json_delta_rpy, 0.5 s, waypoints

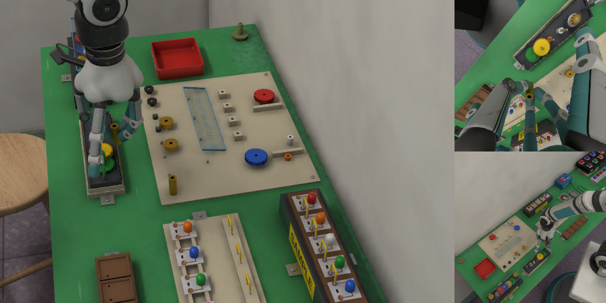R 408 -44 130, 1 0 -100, 91 -42 1, 10, tips 0 -13 147, 102 -33 138, 8 10 147, -8 11 147, -102 -33 137. Base. Camera 64 -922 904, 41 63 -66, 85 -53 1

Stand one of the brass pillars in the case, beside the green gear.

{"arm": {"position": {"x": -21.9, "y": 5.3, "z": 2.8}, "rotation": {"roll": 0.0, "pitch": 0.4, "yaw": -0.1}, "grip": 0.00, "thumb": {"thumb_x": 0.0, "thumb_y": 5.1, "thumb_z": -2.2}, "index": {"index_x": -0.4, "index_y": -0.2, "index_z": -0.4}, "middle": {"middle_x": -2.9, "middle_y": -3.0, "middle_z": -1.8}, "ring": {"ring_x": 2.0, "ring_y": -4.0, "ring_z": -2.0}, "little": {"little_x": 1.1, "little_y": 0.2, "little_z": 0.5}}}
